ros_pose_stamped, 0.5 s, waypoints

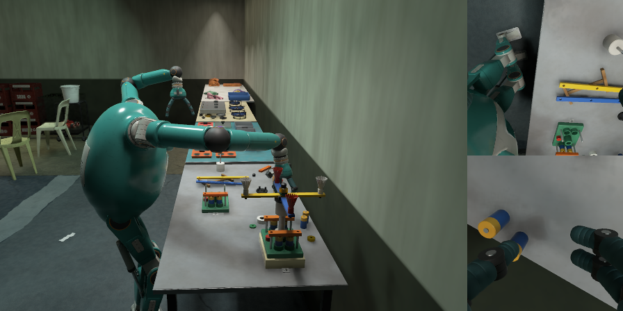R 550 -472 906, 12 -17 -98, -22 96 -19, 45, tips 0 -32 145, 12 30 146, -12 30 146. L 316 347 1133, 1 -20 -98, 97 -25 6, 126, tips 0 75 145, 12 -74 147, -12 -74 147. Base. Camera -191 -1666 1506, 37 88 -29, 92 -38 1
right_pose: {position: {x: 0.5499, y: -0.4715, z: 0.9065}, orientation: {x: -0.116, y: 0.988, z: -0.091, w: 0.052}}
right_gripper: {position: 0.0449}
right_thumb: {thumb_x: 0.0000, thumb_y: -0.0318, thumb_z: 0.1453}
right_index: {index_x: 0.0115, index_y: 0.0298, index_z: 0.1461}
right_middle: {middle_x: -0.0115, middle_y: 0.0305, middle_z: 0.1461}
left_pose: {position: {x: 0.3157, y: 0.3470, z: 1.1331}, orientation: {x: 0.789, y: 0.606, z: -0.058, w: 0.082}}
left_gripper: {position: 0.1261}
left_thumb: {thumb_x: 0.0000, thumb_y: 0.0751, thumb_z: 0.1454}
left_index: {index_x: 0.0115, index_y: -0.0741, index_z: 0.1465}
left_middle: {middle_x: -0.0115, middle_y: -0.0741, middle_z: 0.1465}
base: {forward: 0.0000, left: 0.0000, turn_left: 0.000}

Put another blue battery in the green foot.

right_pose: {position: {x: 0.6127, y: -0.5214, z: 0.8793}, orientation: {x: -0.174, y: 0.975, z: -0.112, w: 0.075}}
right_gripper: {position: 0.0445}
right_thumb: {thumb_x: 0.0000, thumb_y: -0.0320, thumb_z: 0.1452}
right_index: {index_x: 0.0115, index_y: 0.0297, index_z: 0.1460}
right_middle: {middle_x: -0.0115, middle_y: 0.0307, middle_z: 0.1461}
left_pose: {position: {x: 0.3158, y: 0.3470, z: 1.1329}, orientation: {x: 0.789, y: 0.606, z: -0.058, w: 0.082}}
base: {forward: -0.0001, left: -0.0001, turn_left: 0.000}
